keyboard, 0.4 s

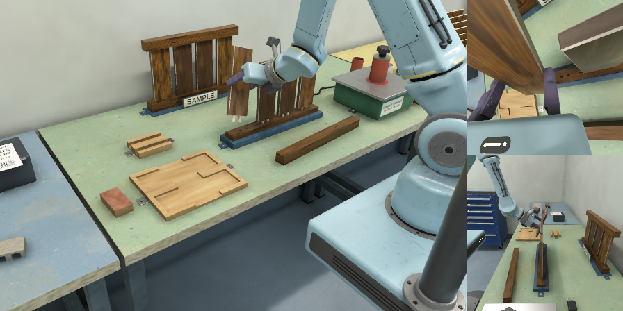R 54 422 1017, -60 60 53, 79 32 53, 62. Base. Camera 592, 1 53 84, 100 -2 0

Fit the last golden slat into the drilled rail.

> d6 f9 w10 i16 l3 x9
